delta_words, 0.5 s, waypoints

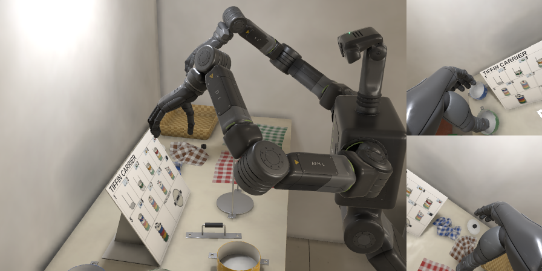R 2 499 1519, 0 100 0, -98 0 20, 96, tips 15 -12 123, 21 106 124, 4 106 125, -13 107 122, -28 104 102. L -80 511 1071, 0 100 0, 100 0 -1, 73, tips 15 -3 124, 21 -90 126, 4 -91 125, -12 -91 122, -28 -96 106. Base. Camera 954, 0 44 90, 100 0 0

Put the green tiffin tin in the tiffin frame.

R right 0 L right 6 down 59 near 49 ccw 20 close 22t500480499i500512499m500510500r500509500l501511503 B500500500
